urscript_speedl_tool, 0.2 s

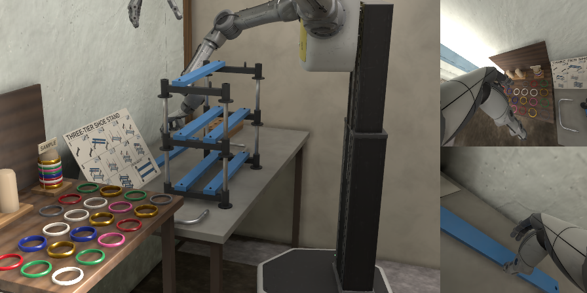R -207 738 2393, 0 100 0, -93 0 37, 61, tips 12 12 134, 26 90 136, 7 89 135, -11 43 71. L -177 142 1609, 14 99 4, 96 -14 25, 104, tips 9 10 133, 25 -112 135, 6 -113 135, -11 -113 131. Base. Camera 809, 0 31 95, 100 0 0

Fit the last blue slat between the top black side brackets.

speedl(in_tool([-0.004, -0.002, 0.104, 0.00, -0.01, 0.04]), a=5) # right
rq_move(103) # right
set_thumb([0.000, 0.000, 0.000]) # right
set_index([0.000, 0.000, 0.000]) # right
set_middle([0.000, 0.000, 0.000]) # right
set_ring([0.000, 0.000, 0.000]) # right
speedl(in_tool([0.000, 0.000, 0.000, 0.00, 0.00, 0.00]), a=5) # left
rq_move(0) # left
set_thumb([0.000, 0.000, 0.000]) # left
set_index([0.000, 0.000, 0.000]) # left
set_middle([0.000, 0.000, 0.000]) # left
set_ring([0.000, 0.000, 0.000]) # left
set_base([0.000, 0.000, 0.00])
